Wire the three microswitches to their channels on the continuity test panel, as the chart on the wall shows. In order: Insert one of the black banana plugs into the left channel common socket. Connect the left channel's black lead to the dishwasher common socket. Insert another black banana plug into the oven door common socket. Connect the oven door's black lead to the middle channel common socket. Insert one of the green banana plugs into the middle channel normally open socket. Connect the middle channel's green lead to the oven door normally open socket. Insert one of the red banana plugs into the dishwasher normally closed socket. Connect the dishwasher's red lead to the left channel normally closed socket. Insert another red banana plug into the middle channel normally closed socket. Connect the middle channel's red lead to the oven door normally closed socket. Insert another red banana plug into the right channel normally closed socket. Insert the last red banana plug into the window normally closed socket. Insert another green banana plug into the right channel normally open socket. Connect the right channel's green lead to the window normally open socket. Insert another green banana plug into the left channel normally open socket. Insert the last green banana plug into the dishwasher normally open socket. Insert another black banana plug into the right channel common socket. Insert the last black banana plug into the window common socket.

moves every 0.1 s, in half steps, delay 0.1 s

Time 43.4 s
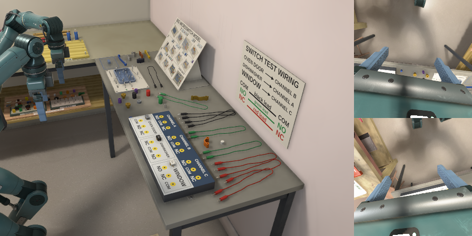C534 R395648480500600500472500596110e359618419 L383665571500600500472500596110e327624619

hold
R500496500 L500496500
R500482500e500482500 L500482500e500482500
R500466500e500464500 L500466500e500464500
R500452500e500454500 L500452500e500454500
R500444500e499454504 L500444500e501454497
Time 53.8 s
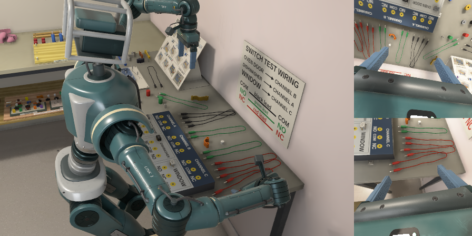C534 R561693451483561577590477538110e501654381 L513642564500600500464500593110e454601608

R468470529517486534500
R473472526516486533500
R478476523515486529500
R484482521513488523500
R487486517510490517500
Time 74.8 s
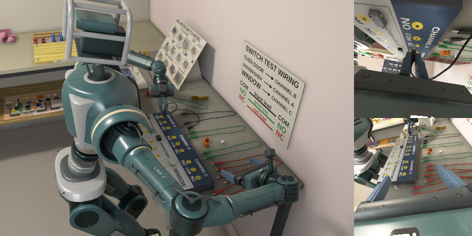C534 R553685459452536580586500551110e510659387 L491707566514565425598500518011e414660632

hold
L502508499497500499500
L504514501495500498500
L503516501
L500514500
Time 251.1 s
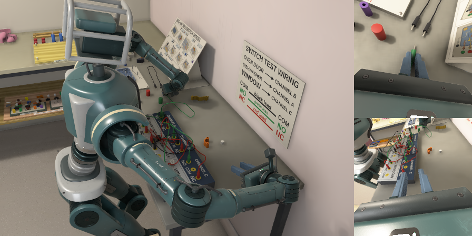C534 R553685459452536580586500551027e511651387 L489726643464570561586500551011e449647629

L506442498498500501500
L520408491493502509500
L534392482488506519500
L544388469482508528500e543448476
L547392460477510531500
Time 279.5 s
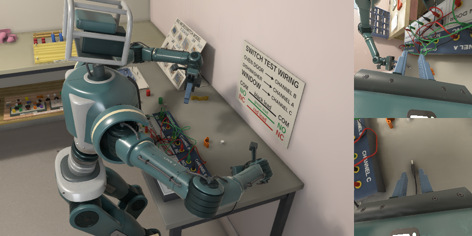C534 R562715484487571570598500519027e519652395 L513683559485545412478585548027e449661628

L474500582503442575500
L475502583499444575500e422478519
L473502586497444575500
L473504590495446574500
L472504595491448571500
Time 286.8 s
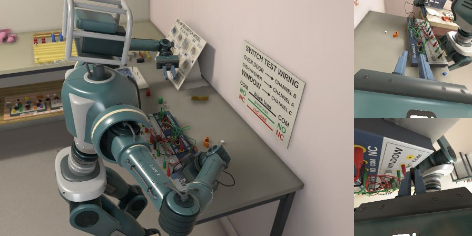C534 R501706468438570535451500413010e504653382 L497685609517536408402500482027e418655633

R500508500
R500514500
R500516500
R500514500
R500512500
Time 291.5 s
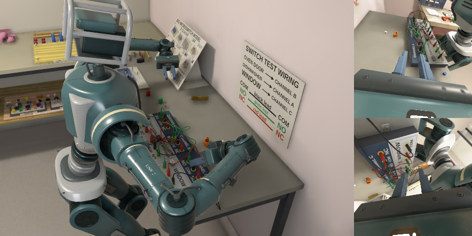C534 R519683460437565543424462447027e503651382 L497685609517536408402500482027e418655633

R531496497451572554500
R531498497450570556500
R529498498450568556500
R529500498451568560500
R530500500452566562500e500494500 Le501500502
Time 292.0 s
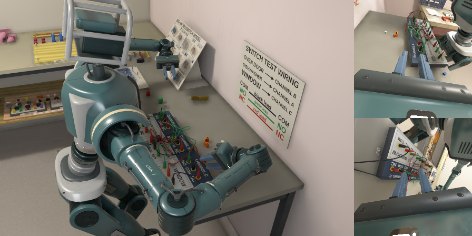C534 R527681459439557555444420520027e502651381 L497685609517536408402500482027e418655633

R532500499453564564500
R532500501453562565500
R532504501454562567500
R535504502455560569500
R537504502457558570500
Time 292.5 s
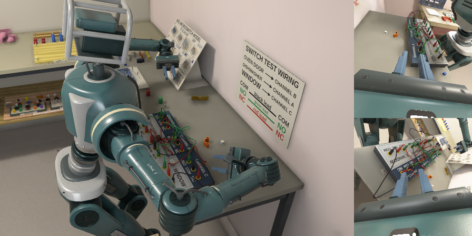C534 R535682459443547567519428566027e503651382 L497685609517536408402500482027e418655633

R540504500460556574500
R545508501461556575500
R551510499462554577500
R552512498469542562500e525496517 Le501500502
R551512499482526538500
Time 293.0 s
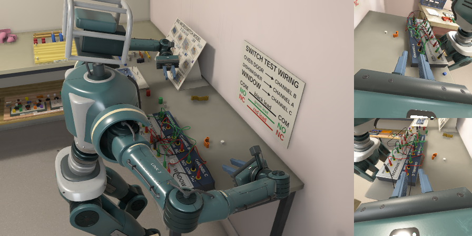C534 R547683459451537579581487557027e506652384 L497685609517536408402500482027e418655633

R538508499492512518500
R518506498
hold
hold
hold
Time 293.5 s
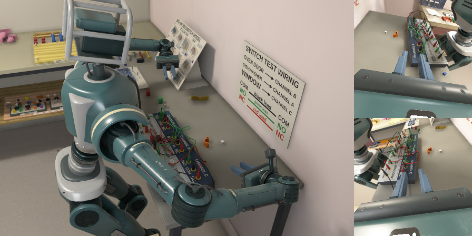C534 R553685459452536580586501551027e511651387 L497685609517536408402500482027e418655633

hold
hold
hold
hold
hold
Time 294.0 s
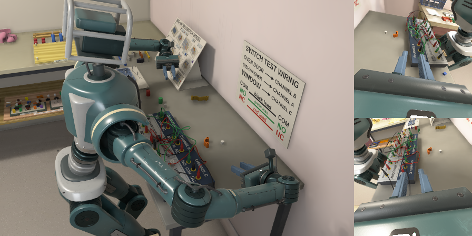C534 R553685459453536580586500551027e511651387 L497685609517536408402500482027e418655633

hold
hold
hold
hold
hold
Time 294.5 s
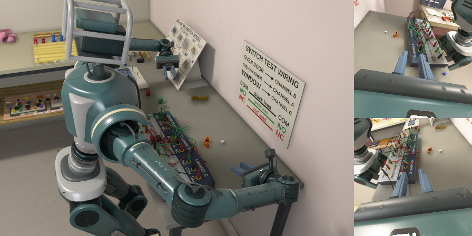C534 R553685459453536580586500551027e511651387 L497685609517536408402500482027e418655633

done
